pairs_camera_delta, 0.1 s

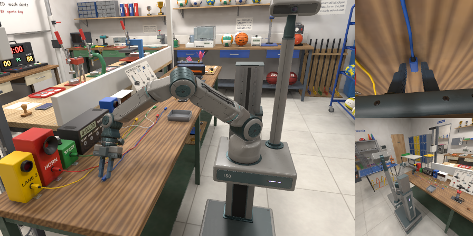R -301 237 1007, -11 98 -15, 96 7 -26, 25. Base. Camera 618, -4 -92 -39

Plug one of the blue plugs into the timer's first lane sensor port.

position x=+0 y=+0 z=+0 grip=-25 | base forward=+0 left=+0 turn_left=+0.0
